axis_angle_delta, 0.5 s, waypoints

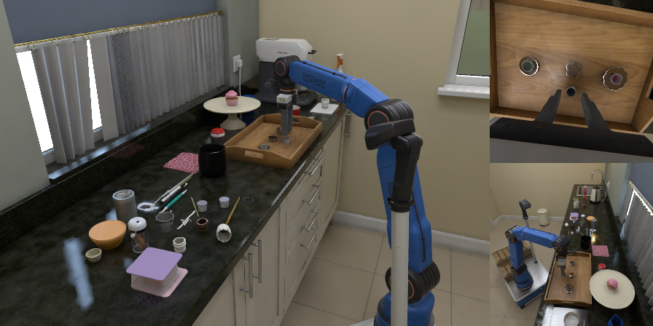R 891 134 68, 0 0 -100, 71 -71 0, 51. Camera -577 849 666, 86 -30 -42, -34 -94 -2

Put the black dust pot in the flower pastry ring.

position: 0.0 0.2 -2.5
